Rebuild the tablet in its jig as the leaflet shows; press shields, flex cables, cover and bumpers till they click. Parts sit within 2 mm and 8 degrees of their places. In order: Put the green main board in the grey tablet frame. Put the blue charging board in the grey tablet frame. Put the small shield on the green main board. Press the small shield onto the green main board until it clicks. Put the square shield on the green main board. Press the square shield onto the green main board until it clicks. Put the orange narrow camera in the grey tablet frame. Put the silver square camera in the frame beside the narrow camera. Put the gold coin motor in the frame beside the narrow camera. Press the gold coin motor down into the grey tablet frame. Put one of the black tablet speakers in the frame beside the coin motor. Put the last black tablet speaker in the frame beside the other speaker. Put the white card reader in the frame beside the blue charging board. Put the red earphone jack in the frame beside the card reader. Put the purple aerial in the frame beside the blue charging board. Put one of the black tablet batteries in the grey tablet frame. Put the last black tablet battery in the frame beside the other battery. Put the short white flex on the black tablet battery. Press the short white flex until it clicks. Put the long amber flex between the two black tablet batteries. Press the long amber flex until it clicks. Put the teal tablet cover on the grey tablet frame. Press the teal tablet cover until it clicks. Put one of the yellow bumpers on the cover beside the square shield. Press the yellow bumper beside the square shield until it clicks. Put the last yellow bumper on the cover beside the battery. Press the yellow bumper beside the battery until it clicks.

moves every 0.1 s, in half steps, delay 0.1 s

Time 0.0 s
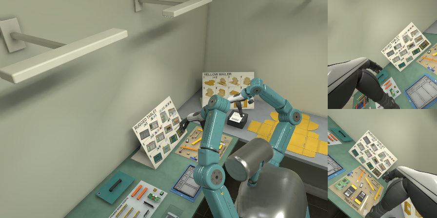C533 R598705556500600500415500552096t515488623i521606624m504606625e675702539 L535681481500600500585500448096t515512623i521394624m504394625e542681415

hold
R500496500 L500496500
R502488498e505488497 L502486498e504488499
R505476497e507474495 L505474497e509478497
R505464497e510460491 L507464497e511468498
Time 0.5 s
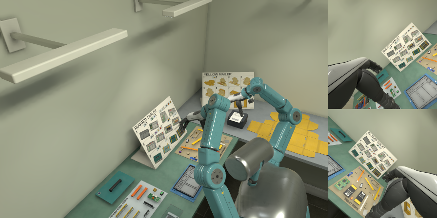C533 R598702556500600500415500552096t515488623i521606624m504606625e675699538 L536678481500600500585500448096t515512623i521394624m504394625e543678415

R502456498502500502500e510450490 L504458499500500502500e514462500
R502448500e508442487 L502448500e522458504
R502440498e505438485 L502440498e529456507
R500446498e502440488 L500446498e523458506
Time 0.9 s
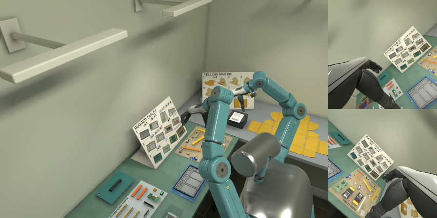C533 R599691555499600501415499552096t515488623i521606624m504606625e677687536 L537667480499600500585501448096t515512623i521394624m504394625e548669416

R500454500e506446491 L500454500e516462503
R500456502e506446491 L500454502e516460503
R500454502e506446491 L500454502502500500500e518460503
R500458500e504450490 L500458500e514462500
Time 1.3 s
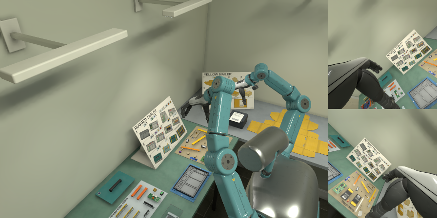C533 R599681555499600501415499552096t515488623i521606624m504606625e678676534 L537657480499600500585501448096t515512623i521394624m504394625e552661417

R500462500e505454493 L498462500500500500500e514466502
R500460500e503452492 L498460502e519464505
R500460500e503452494 L500460502e517464505
R500460500e503452494 L500458500e517464505
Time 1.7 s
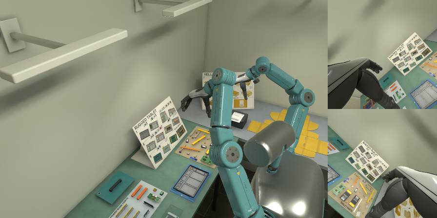C533 R599672555499600501415499552096t515488623i521606624m504606625e679665532 L537649481499600500585501448096t515512623i521394624m504394625e556653418

R498460502e503452494 L498460500e517464505
R498458502500500500500e501452494 L500460502e521462506
R498458500e501452494 L500458502e525462508
R498458500e501452494 L498458502e525462508
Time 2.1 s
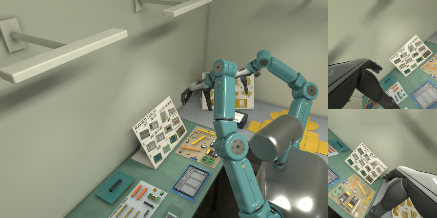C533 R599664555499600501415499552096t515488623i521606624m504606625e679655531 L536640481499600500585501448096t515512623i521394624m504394625e561646419

R500460502e501452494 L498460502e527462507
R498464502e501456496 L498464502e525462506
R498466502e500458498 L498464502500500500500e529464509
R498470502500500500500e502460500 L496470501e506468503
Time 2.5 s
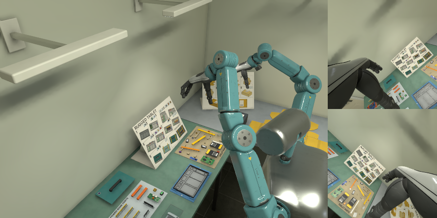C533 R598656556499600501415499552096t515488623i521606624m504606625e679646530 L536632481500600500585501448096t515512623i521394624m504394625e567638421

R498480502e502468502 L498480502e484478497
R498492502e501484504 L496492501e484490499
R498498502 L496500501500500498500e497498504
R500500502498500500500 Le504500503
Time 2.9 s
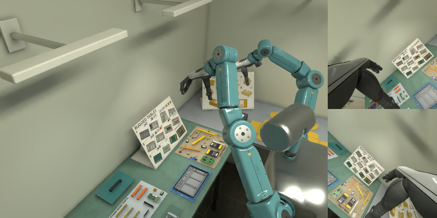C533 R598653556500600501415499552096t515488623i521606624m504606625e680642530 L535630481500600500585500448096t515512623i521394624m504394625e564635421

hold
R500498498
hold
B502498500
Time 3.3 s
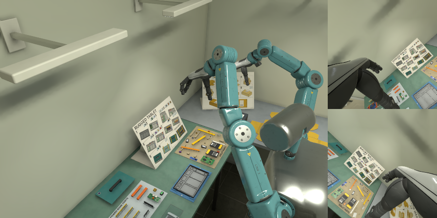C533 R598653556500600500415500552096t515488623i521606624m504606625e679642530 L535630481500600500585500448096t515512623i521394624m504394625e565635421

B510490498
B521479496
B530470495
B533467495
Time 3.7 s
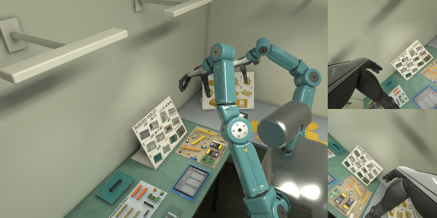C533 R597653567500600500415500553096t515488623i521606624m504606625e678642540 L533630493500600501585500447096t515512623i521394624m504394625e562635432

R500500502500500500500 B530469495
B522477496
B511489498
hold
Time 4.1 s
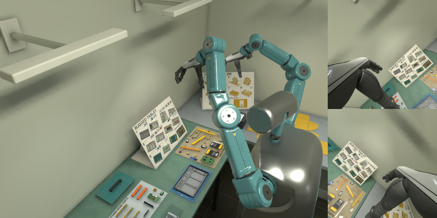C533 R595653582500600500416500554096t515488623i521606624m504606625e676642554 L531630509500600500584500446096t515512623i521394624m504394625e559635447

hold
R501498496
hold
hold
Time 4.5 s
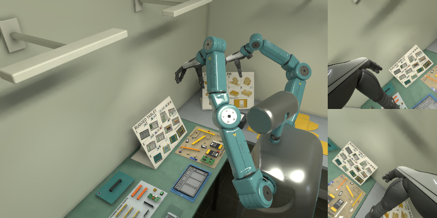C533 R595653581500600500416500554096t515488623i521606624m504606625e676642553 L531630508500600500584500446096t515512623i521394624m504394625e559635446

L500500500
hold
hold
hold
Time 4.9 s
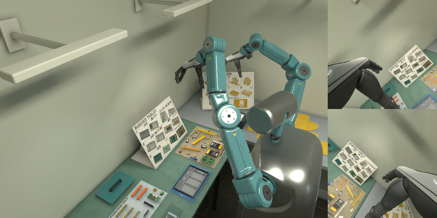C533 R595653581500600500416500554096t515488623i521606624m504606625e676642553 L531630508500600500584500446096t515512623i521394624m504394625e559635447

hold
Ri498500500m500487500
Ri496500500m500461491
Ri495500500m501443468
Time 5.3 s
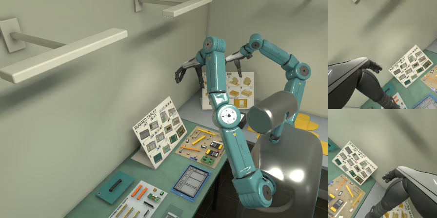C533 R595653581500600500416500554095t515488623i519606624m504592625e676642553 L531630508500600500584500446096t515512623i521394624m504394625e559635447

Ri496500500m502452453
Rm502475458
Rm501493477
hold
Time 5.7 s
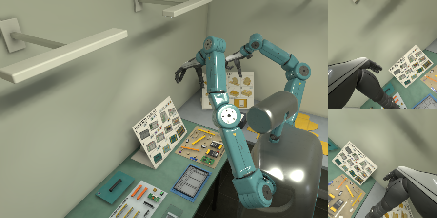C533 R595653581500600500416500554071t515488623i516605624m506544576e676642553 L531630508500600500584500446096t515512623i521394624m504394625e559635447

hold
Lt502499500i500499499
Lt527482502i501494497m500494499
Lt554452492i503477488m500480496
Lt558423473i504470481m500466487
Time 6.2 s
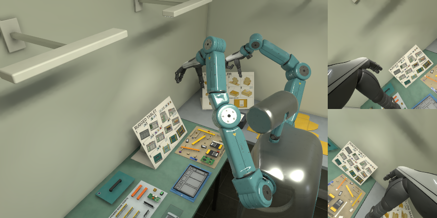C533 R595653581500600500416500554071t515488623i516605624m506544575e676642553 L531630508500600500584500446096t529505625i522391623m504391625e559635447

Lt528409455i504472479m500465484
Lt491424457m500476485
hold
Lt482482491i501500500m500496495
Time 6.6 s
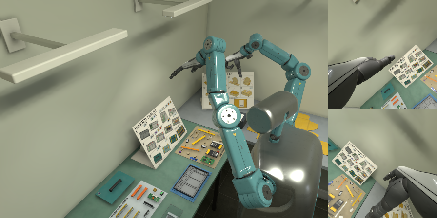C533 R595653581500600500416500554071t515488623i516605624m506544575e676642553 L531630508500600500584500446036t571407580i526360601m504353609e559635447

Lt493502504i495518515m500513509
Lt494518511i491549527m500557519
Lt486533513i491579523m501596495
Lt474543505i496574510m502588461
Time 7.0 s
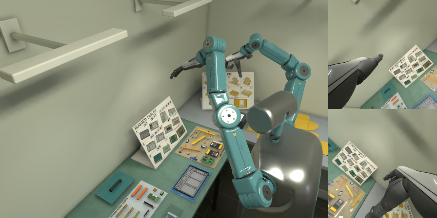C533 R595653581500600500416500554071t515488623i516605624m506544575e676642553 L531630508500600500584500446006t555408584i519388621m504385624e559635447

Lt470540495i499545500m502551453
Lt477529493
Lt488515495i500504499
Lt494506497m500501494
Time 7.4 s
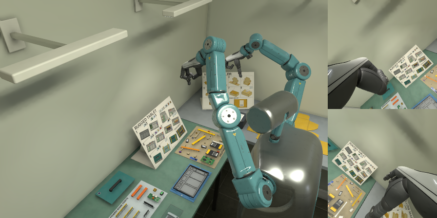C533 R595653581500600500416500554071t515488623i516605624m506544575e676642553 L531630508500600500584500446000t525452583i516446626m506456579e559635447

R498506498t500504501i500491501 L498496498504502503500t497503498i500502499
R495518493t500510501i500485501 L497512493502506502500i501504499e444498462
R491530490t500511501i500484497 L494534489498510500500t499501499e424502445
R488544486t500512500i500487490 L487556482497514495500i501504499e415512439
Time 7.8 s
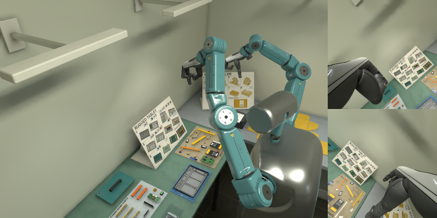C533 R595655580500600500416500554059t515494624i516594625m506544575e677643554 L531631507498600501583502444000t521456580i517450625m506457574e550635440

R483564481t500511495i500487483 L486570477500518498500i500502499e406526429
R478584476t500512488i501489486 L483586471500518498500e409530416
R473600469t500512483i501490492 L480604462500522498500e412536406
R472614463t500510486i501490498 L477618456498526498500e414554408
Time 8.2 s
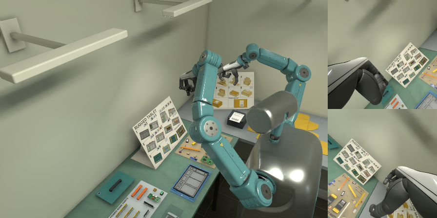C533 R591670576500600500416500554035t516510617i516577609m506544575e679648557 L527647502500600501575501434000t521456580i518455624m506457574e531641424

R470622460t501511492i501489500 L477626454498528500500i500498501e421572418
R468624462t501511497i500495500 L477626456500528500500e430582423
R468624464t502511499i501495500 L477626458500530500500e439592429
R468622462i500499500 L477624456500530500500
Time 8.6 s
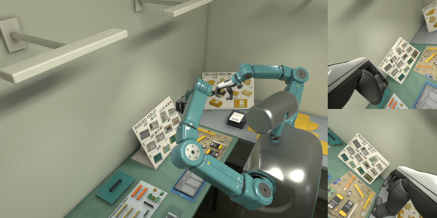C533 R584696568500600500416500554017t517523607i517567608m506543575e677652561 L522673492500600501561501421000t521456580i518453624m506457574e515658407

R468624462t500502498i502491496m500500498 L475626455498530500500
R468622462t499497500i500498500m500500499 L475624455498530500500
R468624462t500501500 L475626455498532498500
R468622462m500500501 L475624455500532498500
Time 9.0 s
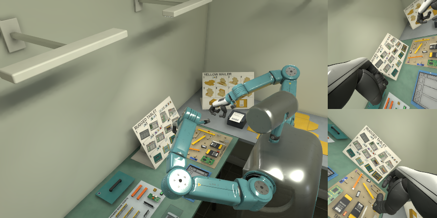C533 R577722560500600500416500553011t517526606i518562607m506543573e663650565 L517700483500600500542500409000t521456580i518453624m506457574e509677392

R468622462t501504500 L475624455500530500500e506572426
R470622464t501509497i502491496m500500499 L475624455500530500500e514564429
R469624466t500501500i500501500m500500501 L475626457500530500500e518558440
R471620469 L475626455500528500500e521552445
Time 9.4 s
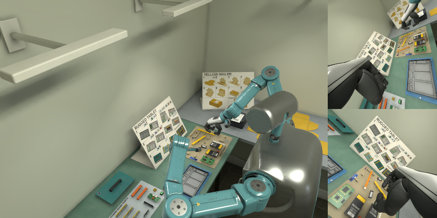C533 R571748552501600500415501553004t518532605i519560606m506543573e639659572 L512726473500600500520500402000t521456580i518453624m506457574e512692377

R474610473500498502500i499505502m500500501 L475624455500526500500
R479596478 L477620456500526500500
R486576486 L480610460500524500500
R493556493 L481596466500522502500
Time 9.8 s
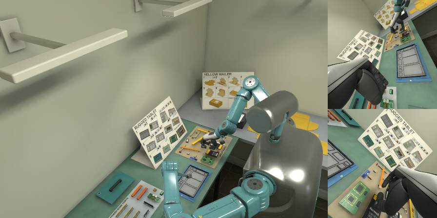C533 R566770546500600500415500552008t518530606i518564608m506543575e624675573 L507752464501600500501500400000t521456580i518453624m506457574e516701369

R498530498 L484574473500520502500
R500510500 L489554480500518500500
L494528489
hold
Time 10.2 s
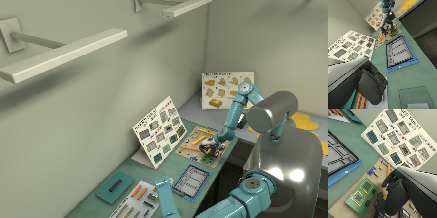C533 R565775545500600500415500552008t518530606i518564608m506543574e622678574 L504766459501600500488500401000t521456580i518453624m506457574e517705368

hold
R500496500
R504478503
R511458508
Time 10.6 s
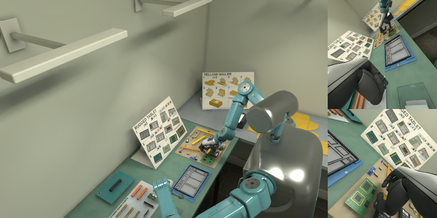C533 R565775546500600500415500552008t518530606i518564608m506543574e623677574 L504766459500600500487500401000t521456580i518453624m506457574e517705368

R538446525
R566446544
R584454557500500498500
R590464558
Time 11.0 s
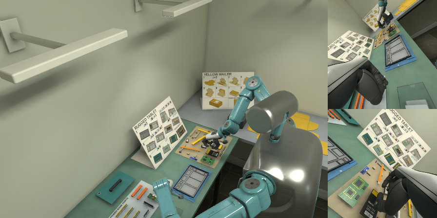C533 R575764552500600500415500553008t517530606i518564608m506543574e644670576 L504766459500600500487500401000t521456580i518453624m506457574e517705368

R579476550
R562484539e614508485
R535492522e561502488
Re517500495
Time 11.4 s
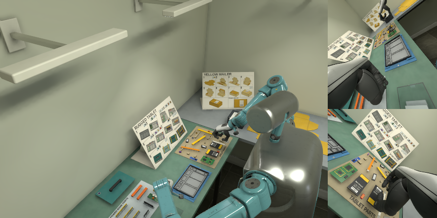C533 R590759562500600500415500552008t517530606i518564608m506543574e668671574 L504766459500600500487500401000t521456580i518453624m506457574e517705368

hold
hold
hold
R502500502
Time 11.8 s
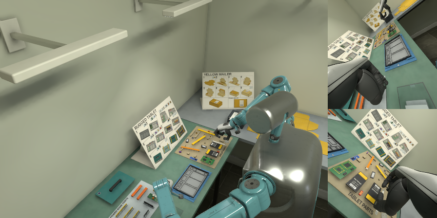C533 R591759562500600500415500552008t517530606i518564608m506543574e668671574 L504766459500600500487500401000t521456580i518453624m506457574e517705368

R503500507502504502500
R505498517502508502500
R511496528504512503500e529522495
R514498535506516503500e539534494 Le497490504
